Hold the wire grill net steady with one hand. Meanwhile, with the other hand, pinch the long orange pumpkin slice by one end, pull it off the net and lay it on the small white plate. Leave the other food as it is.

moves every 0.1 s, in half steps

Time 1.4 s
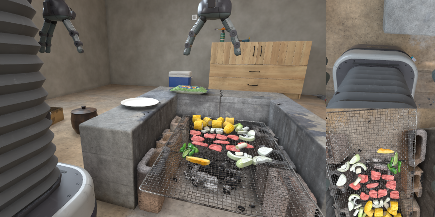C516 R536493396500600500405500531126t500425646i512574647m488574647e516401308 L414492415500600500595500469126t500575645i512426647m488426647e335436361

R497498499 L497498499t500499500i500501500m500501500
R498500501500496500500t500506500i500494500m500494500 L504498500501506497500t500494500i500506500m500506500
R502506504500488500500t500512500i500489500m500489500 L519500497504514494500t500488500i500512500m500512500
R504512509500480500500t500511500i500489500m500489500 L531500496506522490500t500489500i500511500m500511500
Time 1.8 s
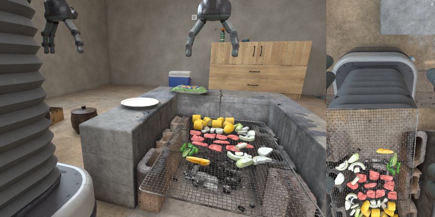C516 R536495397500600500403500525114t500434646i512565647m488565647e515401309 L417492415503600502593498462114t500566646i512435647m488435647e335436362

R507516510500476500500t500509499i500490499m500490499 L541500493510530488500t500491500i500511500m500511500
R507518510502472499500t500507500i500489500m500489500 L543500492511532486500t500493500i500511500m500511500
R504520509502470499500t500506500i500489500m500489500 L543502492509532487500t500495500i500511500m500511500
R501520511500470500500t500506500i500488500m500488500 L542500495509534487500t500494500i500511500m500511500
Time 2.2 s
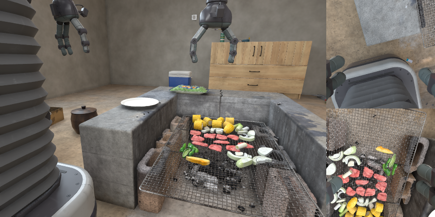C516 R538499399500600500400500503091t500443646i512552647m488552647e516402313 L428493414513599507580494440092t500557646i512449647m488449647e335436365

R503520510499472498500t500506500i500489500m500489500 L542500495511534486500t500493500i500511500m500511500e500502527
R504520509499472498500t500507500i500489500m500489500 L541502493511532486500t500492500i500511500m500511500e500500527
R504522509500470500500t500508500i500488500m500488500 L544502494508534485500t500492500i500511500m500511500e504500527
R504522509502470499500t500509500i500490500m500490500 L544500494508534485500t500492500i500512500m500512500e508500525
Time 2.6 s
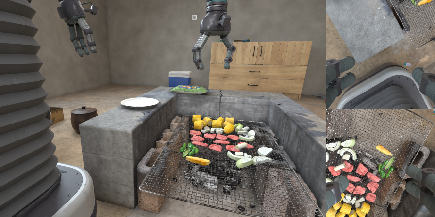C516 R539505402500600500402500481069t500452646i512538647m488538647e515404318 L438493413526596509561491421069t500548646i512462647m488462647e334436371

R502524508502470499500t500509500i500495500m500495500 L544500494509534487500t500491500i500512500m500512500e508500525
R503522505500470500500t500509500i500497500m500497500 L544500494511532486500t500491500i500512500m500512500e511498526
R503522505500470500500t500510500 L545500496510532484500t500491500i500506500m500506500
R501522506500472500500t500503499i500495499m500495499 L543502497508534485500t500489500i500506500m500506500
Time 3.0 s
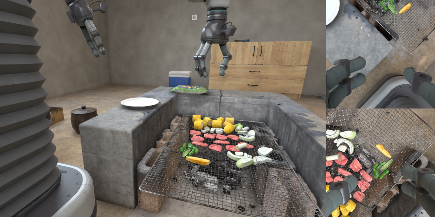C516 R540510403500600500409500459053t500463646i512534647m488534647e514406321 L448493412538592508539493408046t500537646i512474647m488474647e335436376

R501522506500470500500t500511498i500489498m500489498 L544502494509534487500t500488500
R503522505502470499500t500503500i500498500m500498500 L542502495509532487500t500498499i500502499m500502499
R501524502502472499500i500504501m500504501 L542502495508534485500t500492498i500508498m500508498
R500524504500472500500t500497501 L545502496510534484500t500496500i500501500m500501500
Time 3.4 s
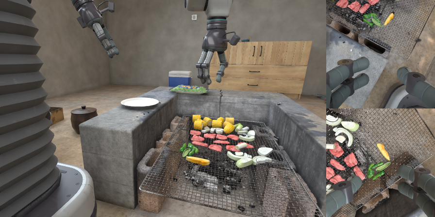C516 R541515404500600500419500441045t500467645i512530646m488530646e513408325 L457494411547588504516496401035t500529645i512478646m488478646e337435383

R499522503499470498500 L545502496511532486500t500494498i500503499m500503499
R501522502499470498500t500499500i500501500m500501500 L545502496509534487500t500486496i500509498m500509498
R500524500500470500500 L544502494509534487500t500499501i500498501m500498501e529486541
R499524503500470500500 L545504496509534487500
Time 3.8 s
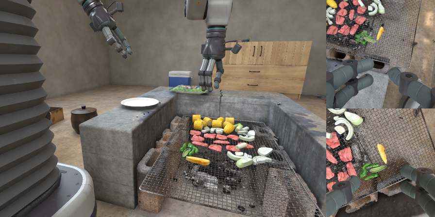C516 R541521405500600500434500425050t500466646i512533647m488533647e512410330 L468495410556583498491504401018t500519643i512483645m488483645e342433390

R501524502502470499500 L543504497509534487500
R500522500502472499500 L542504495508532485500i500497500m500497500
R498522501500472500500 L544506494508532485500t500501500
R497520499500478500500 L538510497508528489500
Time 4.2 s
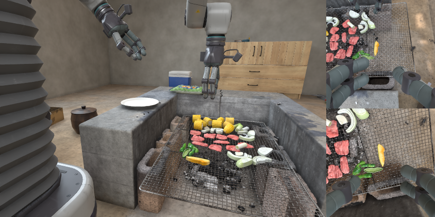C516 R541528406500600500455500411050t500466646i512533647m488533647e510412334 L480497409563577487464514408030t500524646i512478646m488478646e349429398

R498516501502486499500 L530512498505518493500
R497512499500492500500 L519508497503510496500
R497504499499496498500 L508502498501504497500
hold
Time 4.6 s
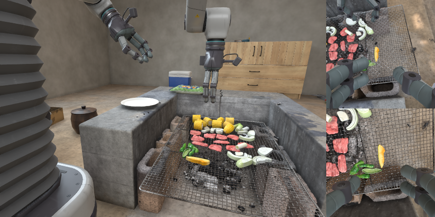C516 R541530406500600500460500408050t500466646i512533647m488533647e509413336 L484499409564575484459517411030t500524646i512477646m488477646e355426400

hold
R499496498
hold
L496498497
R496494497 L496496497
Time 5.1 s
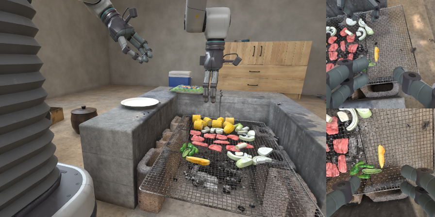C516 R541530405501600500460500409050t500466646i512533647m488533647e509413336 L483499409564575484459517410030t500524646i512477646m488477646e355427400

L496496497
hold
hold
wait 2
R498504496e498510505 L497506499e508504503
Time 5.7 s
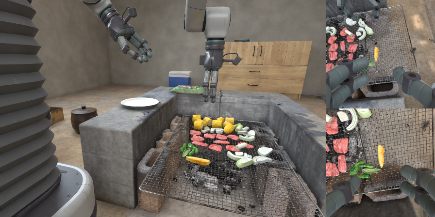C516 R541530405501600500460500409050t500466646i512533647m488533647e509413335 L483499409564575484459517410030t500524646i512477646m488477646e355427400

R498518496e501520506 L496518497e507518505
R496530496498500501500e506532504 L496532497e506536504
R498538496e511538504 L499538498498500501500e506548504
R499546498e509544505 L497546499e507552505
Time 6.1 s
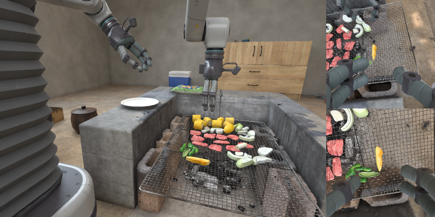C516 R541537404500600499460499409050t500466646i512533647m488533647e510419335 L483506408564575484459516410030t500524646i512477646m488477646e355434401

R497548499e506546508 L497548499e506552504
R499544498500500500500e509544505 L497546499e506552504
R499538498e512542501 L499540498e503554505
R497536499e513540500 L499538498e503554505
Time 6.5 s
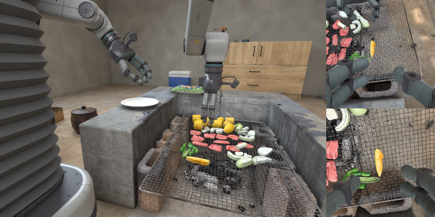C516 R541549404500600499460499409050t500466646i512533647m488533647e513428335 L483518408564575484459516410030t500524646i512477646m488477646e354446402

R496540497e512542501 L496540497e503554505
R499536498e513540500 L497536499e503554505
R497536499500500500500e514540502 L499536498e504554504
R499534498e516538501 L499536498e503554505
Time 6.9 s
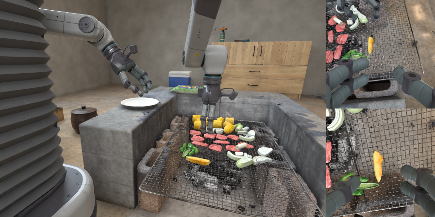C516 R541558404500600498460498409050t500466646i512533647m488533647e516436335 L483527408564575484459515410030t500524646i512477646m488477646e353458403

R499536498e514538502 L498538501e504554507
R499538498e515540504 L498538501e503556505
R498538501e515540504 L498536501e503558505
R498536501e517538503 L499536498e503558505
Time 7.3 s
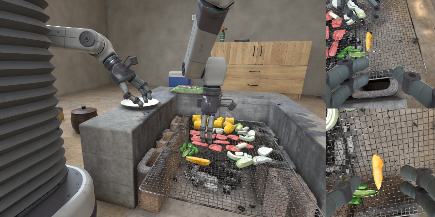C516 R541567404500600498460498409050t500466646i512533647m488533647e520444334 L483536408564575484459515410030t500524646i512477646m488477646e352471405

R498534501e517536503 L500536500e504558504
R500534500e517536503 L500536500e504558504
R500532500e517536503 L498534501e503558505
R501532502e518534505 L498534501e504558507
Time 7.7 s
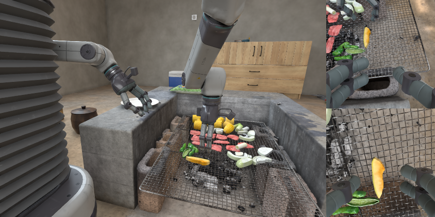C516 R541575404500600498460499409050t500466646i512533647m488533647e524452334 L483544408564575484459516410030t500524646i512477646m488477646e351484406

R499528503502500499500e521528505 L501528502e504558507
R500518504e526520503 L499518503502500499500e504558507
R500506504e518510505 L500508504e504536504
R502496504503500501500 L499500503502500499500
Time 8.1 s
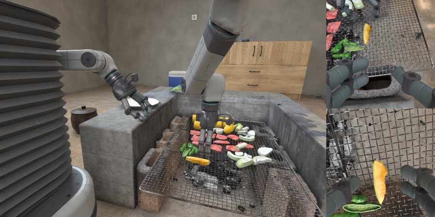C516 R541579405500600500460500409050t500466646i512533647m488533647e529455335 L483548409564575484459517410030t500524646i512477646m488477646e350496407

hold
R496502496 L497502495
hold
hold
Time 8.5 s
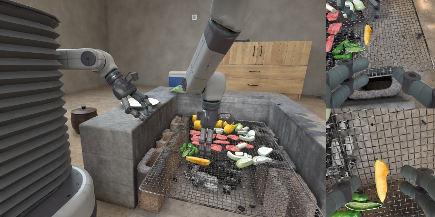C516 R541579405500600500460500409050t500466646i512533647m488533647e529454335 L483547409564575485459517411030t500524646i512477646m488477646e350496407

Le506498513
Le505494538
Le506488557
Le507484564
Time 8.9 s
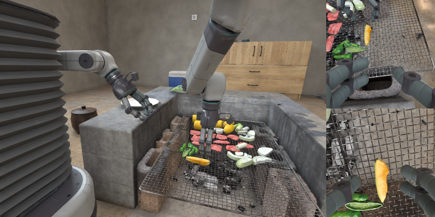C516 R541579405500600500460500409050t500466646i512533647m488533647e529454335 L483547409564575485459517411030t500524646i512477646m488477646e350495414

Le510480564
Le512478561
L496498497500502500500t500504500i500496500m500496500e513478554
L492498488504508500500t500509500i500490500m500490500e510486533
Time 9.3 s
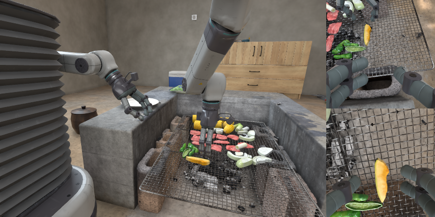C516 R541579405500600500460500409050t500466646i512533647m488533647e529454335 L483547409564575485458518411034t500527646i512475646m488475646e350490427

L487496478508514498500t500514500i500486500m500486500e505492515
L482496469513520498500t500516500i500483500m500483500e503494510
L481498465515524499500t500518500i500482500m500482500e503494510
L477500462517524498500t500518500i500481500m500481500e504496512
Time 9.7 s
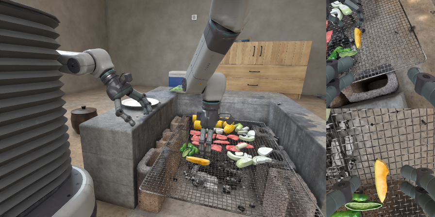C516 R541579405500600500460500409050t500466646i512533647m488533647e529454335 L479547402562577482445526421074t500546646i512455647m488455647e350489430

L477500462517524498500t500518500i500482500m500482500e504496512
L476502461517526498500t500517500i500482500m500482500
L477506462517526498500t500518499i500485500m500485500
L479512466518526500500t500514499i500489500m500489500
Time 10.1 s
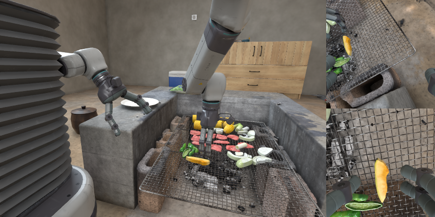C516 R541579405500600500460500409050t500466646i512533647m488533647e529454335 L475548394559578481433536435114t500566646i512435647m488435647e349488433

L480518468516524501500t500508500i500491500m500491500
L480526469515524499500t500504500
L481532476517526498500i500497500m500497500
L487536482517526498500e521490507
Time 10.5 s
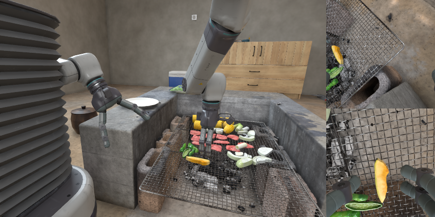C516 R541579405500600500460500409050t500466646i512533647m488533647e529454335 L471555387555581481421544457126t500575646i512426647m488426647e351488433

L489538487517524498500e526490507
L490540489517524498500
L491540491517526498500
L495540494515526499500
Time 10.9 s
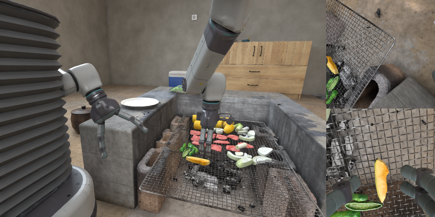C516 R541579405500600500460500409050t500466646i512533647m488533647e529455335 L469564385552583481415549479126t500576646i512426647m488426647e355486435

L496542496516524501500
L496542496518524500500
L496542496517526498500
L496542497517526498500
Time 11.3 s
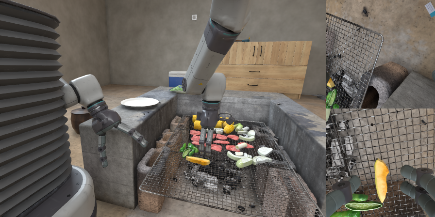C516 R541579405500600500460500409050t500466646i512533647m488533647e529454335 L468574384549586482413550502126t500576646i512426647m488426647e360485434

L497542499517524498500e537490489
L497542499515524499500
L499544498515522499500
L498552496511516499500
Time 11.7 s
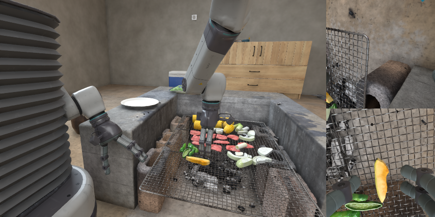C516 R541579405500600500460500409050t500466646i512533647m488533647e529455335 L468584384546587484416549523126t500576646i512426647m488426647e367483431

L496558497507510501500
L497554499504506500500
L500538500
L498518501
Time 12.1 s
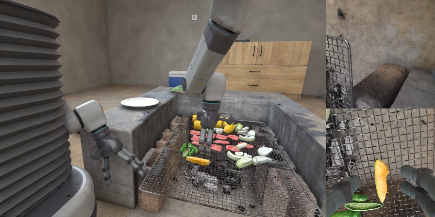C516 R541579405500600500460500409050t500466646i512533647m488533647e529455335 L468595384546588485417548527126t500576646i512426647m488426647e370486422

hold
hold
R493518499499500498500t500501500i500498500m500498500 L496518500e515498486
R487538502t500505500i500495500m500495500 L494538501e520502468
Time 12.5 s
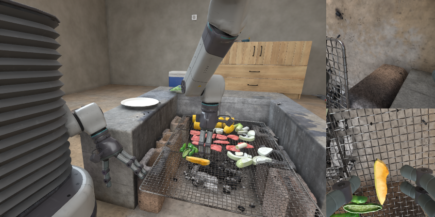C516 R540582405500600500460500409049t500466646i512532647m488532647e528456335 L468598384545588485417548527126t500576646i512426647m488426647e371486421

R489550501i500495500m500495500 L497536499e515506457
R496550502t500501500i500499500m500499500 L498524501e509506460
R496544500t500508498i500494498m500494498 L497520499
R497530499t500502500i500498500m500498500 L497516499
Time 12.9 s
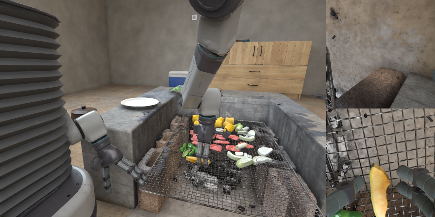C516 R539592406500600500460500409040t500471645i512528646m488528646e523465339 L468603384546587485417549527126t500576646i512424646m488424646e373487413

R500512500t500506499i500495499m500495499
Rt500498501i500501501m500501501 Li500504501m500505501
Li500505502
Rt500497501 Li500506502m500507502
Li500507502m500507503
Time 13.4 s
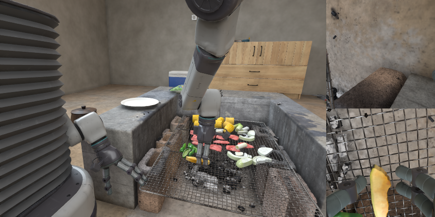C516 R539593406500600500460500408036t500474645i512526646m488527646e522466339 L468604384547587484418550527126t500576646i512422645m488422645e372488411

R499500498t500496501 Li500508502m500508503
R499496498t500501501i500499501m500499501 Li500508503m500508504
Rt500504500i500496500m500496500 Lm500509504
Rt500505500i500495500m500495500 Li500508504m500509504
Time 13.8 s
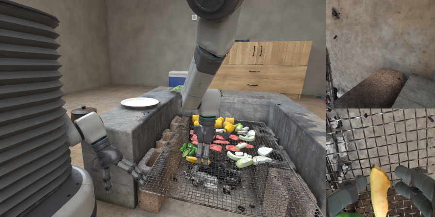C516 R539592406500600500460500408033t500475646i512525647m488525647e523466339 L468604384548586484418550527126t500576646i512424645m488423645e372488412

Rt500506500i500495500m500495500 Li500509504m500510504
Rt500505500i500495500m500495500
Rt500505500i500495500m500495500 Lm500510504
Rt500505500i500495500m500495500 Li500509504
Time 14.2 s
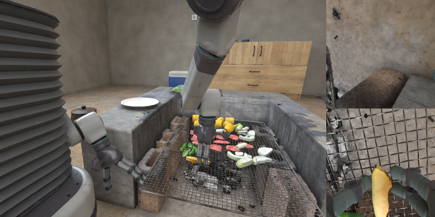C516 R539592406500600500460500409021t500481646i512519647m488519647e523466339 L468603384548586484418551527126t500575646i512425646m488425646e372488412

Rt500505500i500495500m500495500 Lm500510504
Rt500501500i500495500m500499500
Ri500495500 Li500509503
Rt500504499i500499499m500497499 Lm500510504
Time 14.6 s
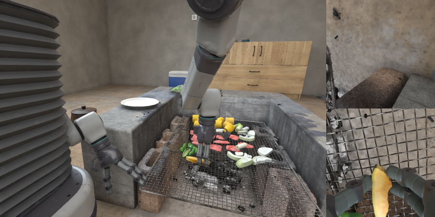C516 R539592406500600500460500409018t500482646i512515647m488518647e523466339 L468603384548586484418551527126t500575646i512425647m488425646e372488412

Rt500508497i500497498m500495498 Li500509503
Rt500511496i500495498m500492498 Li500509503m500511503
Ri500494498
R497494499m500492498 L492508502i500509503
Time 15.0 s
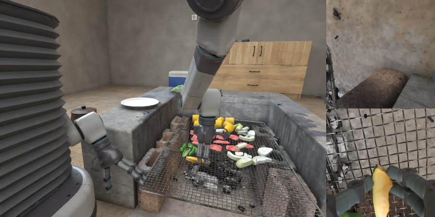C516 R539592406500600500460500409016t500484645i512515646m488518647e523466339 L468603384548586484418551527126t500575646i512426647m488426646e372488412

R497482499 Li500509503
R500466500m500492497
R499442503
R496424502 Lm500511504
